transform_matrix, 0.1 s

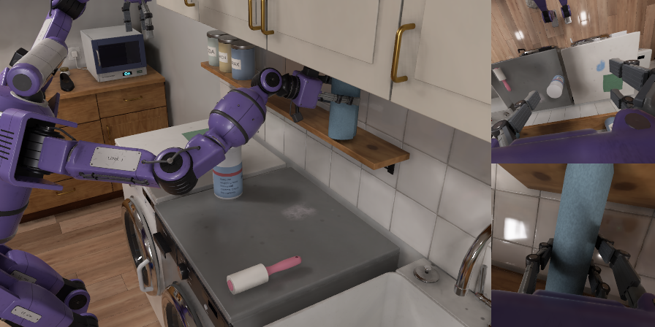R 899 -423 428, 95 -20 -26, 21 98 0, 69. L 480 91 557, 0 0 -100, 0 100 0, 128. Camera 62 -1403 880, 41 79 -47, 88 -47 -2
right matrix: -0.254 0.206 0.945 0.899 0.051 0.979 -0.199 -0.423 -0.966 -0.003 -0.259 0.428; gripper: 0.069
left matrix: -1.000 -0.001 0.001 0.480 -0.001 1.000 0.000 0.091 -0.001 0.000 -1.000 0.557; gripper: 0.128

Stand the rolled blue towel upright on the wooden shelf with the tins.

right matrix: -0.249 0.206 0.946 0.924 0.051 0.978 -0.200 -0.424 -0.967 -0.002 -0.255 0.427; gripper: 0.068
left matrix: -1.000 -0.001 0.000 0.480 -0.001 1.000 -0.001 0.091 0.000 -0.001 -1.000 0.557
